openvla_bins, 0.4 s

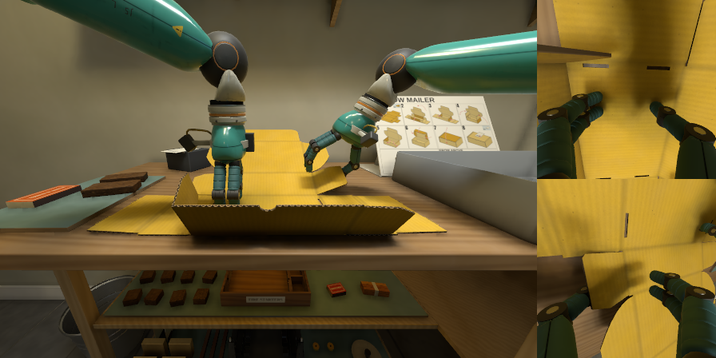R 136 -21 445, -44 76 48, -90 -37 -25, 65, tips 0 -43 146, 12 39 146, -12 39 146. L -66 45 351, 0 93 37, 1 -37 93, 64, tips 0 41 146, 12 -40 146, -12 -40 146. Base. Head 0 17. Camera 169, 0 -96 -29

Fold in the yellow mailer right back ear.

91 127 108 121 152 90 130 128 128 128 128 128 128 128 128 128 128 128 128 128 128 128 138 128 128 128 128 128 128 128 128 128 128 128 128 128 128
